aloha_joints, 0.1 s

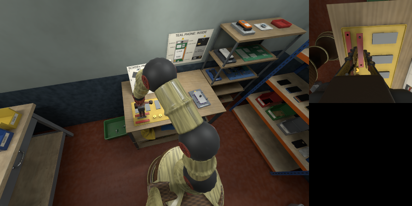R joints -26 26 32 96 1 26 -70, 511 241 74, 0 1 -100, 99 11 0, 19. Torso joints 289. Base. Camera 47 189 966, 53 -6 -84, -11 -99 0
[-0.460, 0.448, 0.555, 1.675, 0.012, 0.451, -1.228, 0.15, 0.289, 0.000, 0.000, 0.000]

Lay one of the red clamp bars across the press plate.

[-0.368, 0.412, 0.543, 1.693, 0.018, 0.488, -1.335, 0.10, 0.288, 0.000, 0.000, 0.000]
